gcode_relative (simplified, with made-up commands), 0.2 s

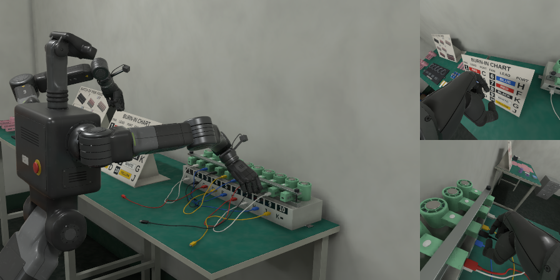R 654 -205 98, 34 0 -94, 0 -100 0, 4, tips 18 33 106, 18 61 108, 7 44 74, -10 41 66, -21 39 60. L 473 427 321, 14 -26 -96, -65 -75 10, 13, tips 17 -27 107, 17 -67 108, 7 -43 74, -10 -40 66, -22 -40 59. Base. Camera -662 -1568 776, 61 75 -25, 78 -63 1

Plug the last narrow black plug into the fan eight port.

T1 G91 G1 X0.0 Y0.0 Z0.0 A0.0 B0.0 C0.0 S0.8
T1 M100 (index) 0.0 -3.1 0.0
T2 G91 G1 X0.0 Y0.0 Z0.0 A0.0 B0.0 C0.0 S13.5
